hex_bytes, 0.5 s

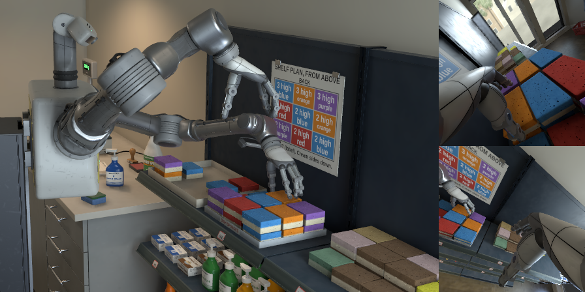R 77 317 1581, 0 100 0, 95 0 30, 104, tips 9 -10 133, 25 112 135, 7 113 135, -11 113 131. L 212 644 1946, 10 98 -18, -47 21 86, 104, tips 9 12 132, 25 -110 136, 6 -114 134, -11 -115 131. Base. Camera 733, 1 25 97, 100 -3 0

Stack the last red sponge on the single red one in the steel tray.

8067FD7FE8008008000008008008008008008008008008008008008007C3BAE70674B7F381F000800800800800800800800800800800800800800800800
